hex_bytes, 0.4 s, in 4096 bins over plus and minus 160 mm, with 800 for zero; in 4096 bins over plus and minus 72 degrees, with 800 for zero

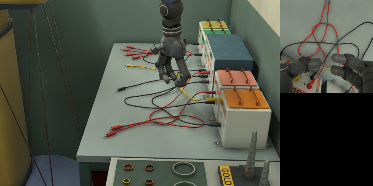R 118 564 1272, 7 100 3, -49 1 87, 19, tips 0 -22 158, 15 20 160, -15 21 160. Base. Camera 682, 0 43 90, 100 0 0

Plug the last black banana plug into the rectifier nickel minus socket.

918A3480C7A38083E2DF4800800800800800800800800800800800800
